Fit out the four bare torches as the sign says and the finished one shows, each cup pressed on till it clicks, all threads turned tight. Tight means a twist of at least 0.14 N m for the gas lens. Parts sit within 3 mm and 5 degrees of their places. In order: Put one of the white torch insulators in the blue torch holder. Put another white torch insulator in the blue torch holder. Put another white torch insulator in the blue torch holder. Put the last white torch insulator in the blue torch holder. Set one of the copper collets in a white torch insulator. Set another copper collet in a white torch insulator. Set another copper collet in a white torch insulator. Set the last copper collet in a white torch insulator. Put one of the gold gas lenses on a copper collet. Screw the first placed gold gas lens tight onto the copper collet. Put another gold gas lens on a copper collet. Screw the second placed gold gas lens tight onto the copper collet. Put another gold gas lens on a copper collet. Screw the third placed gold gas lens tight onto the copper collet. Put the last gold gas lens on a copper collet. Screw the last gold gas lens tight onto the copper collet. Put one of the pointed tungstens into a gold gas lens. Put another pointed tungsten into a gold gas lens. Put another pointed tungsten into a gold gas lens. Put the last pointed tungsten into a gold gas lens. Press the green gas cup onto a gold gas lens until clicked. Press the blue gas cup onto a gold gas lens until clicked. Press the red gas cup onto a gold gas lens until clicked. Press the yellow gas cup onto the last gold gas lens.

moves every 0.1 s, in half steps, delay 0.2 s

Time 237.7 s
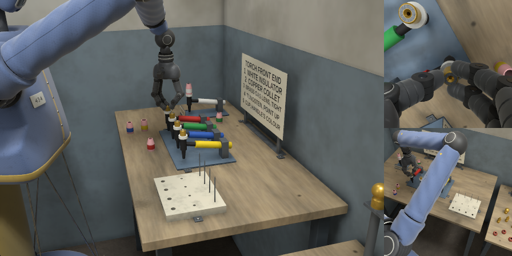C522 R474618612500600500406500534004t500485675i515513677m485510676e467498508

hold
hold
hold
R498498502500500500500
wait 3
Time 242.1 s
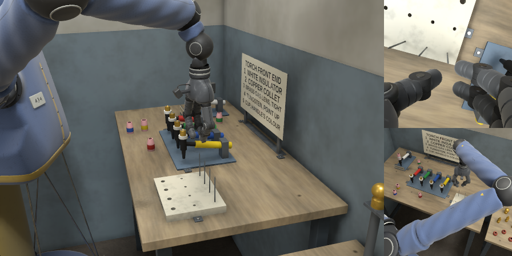C522 R507610509499600503458497591014t500481677i515518678m485517678e438502423

R530512404498520500500e480526458
R530514410498512500500e483524462
R522516428498506500500e488520473
R514514453e494516481
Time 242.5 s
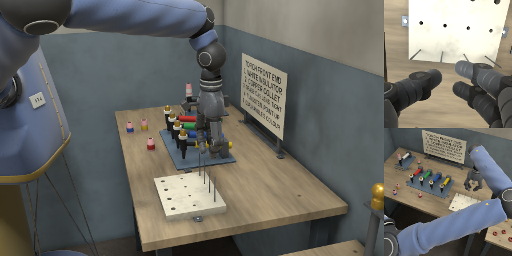C522 R513613490499600503472497596014t500481677i515518678m485517678e434505416

R506510476e497512490
R501502492
hold
hold
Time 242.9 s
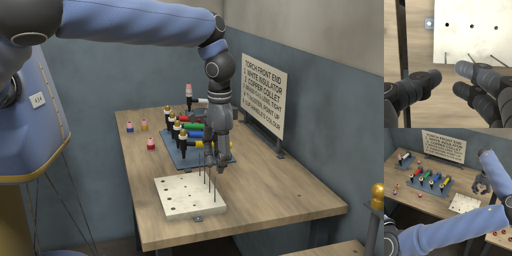C522 R516616478499600503474497597014t500481677i515518678m485517678e432508411

R498500504
R498514504
R498530504
R498538502
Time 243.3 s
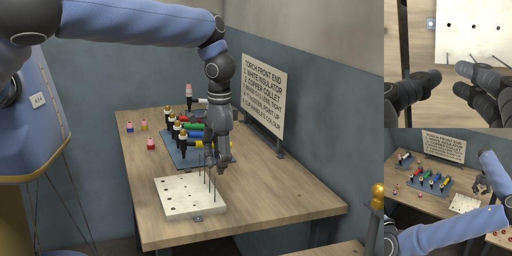C522 R516616477499600502474498597014t500481677i515518678m485517678e431508411

R498538502t500505500i500495500m500495500
R498534502500500498500m500494500
R498530502t500505500i500495500e506518495
R498516502t500505500i500494500m500494500e504508498
